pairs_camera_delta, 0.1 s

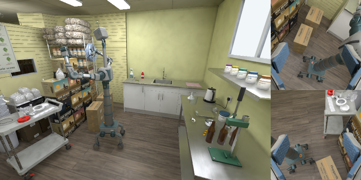R -827 -590 2159, -32 76 -57, -92 -11 38, 96. L -853 -437 1626, -3 20 98, 95 -30 9, 96. Base. Camera 856, 0 -94 -34

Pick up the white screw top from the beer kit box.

R: position x=-3 y=+1 z=+0 rotation rx=+0.0 ry=+0.0 rz=-0.1 | L: position x=-3 y=+1 z=+0 rotation rx=+0.1 ry=+0.0 rz=-0.1 | base forward=+23 left=-1 turn_left=+0.1
